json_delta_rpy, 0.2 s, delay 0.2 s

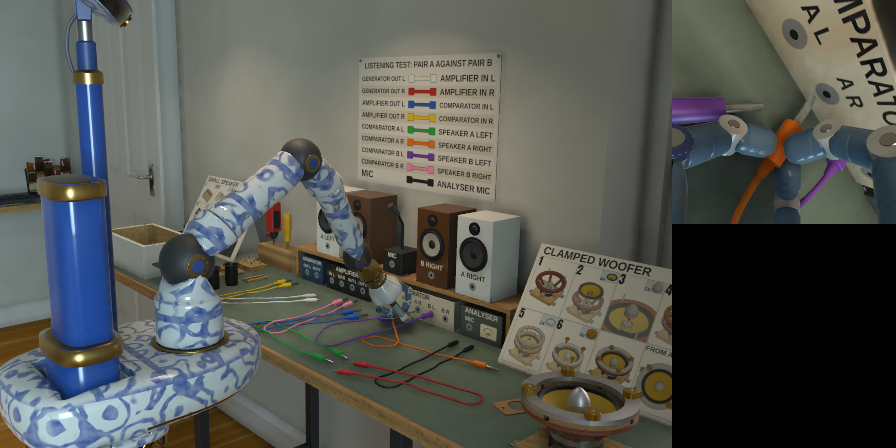R 706 11 28, 67 -2 -74, 34 -88 33, 10, tips 0 -14 133, 8 5 130, -12 10 134. Base. Camera -591 -1249 642, 63 75 -20, 77 -64 0

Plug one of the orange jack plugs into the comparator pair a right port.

{"arm": {"position": {"x": 0.0, "y": 0.1, "z": 0.8}, "rotation": {"roll": -0.4, "pitch": -0.1, "yaw": -0.2}, "grip": 0.00}}
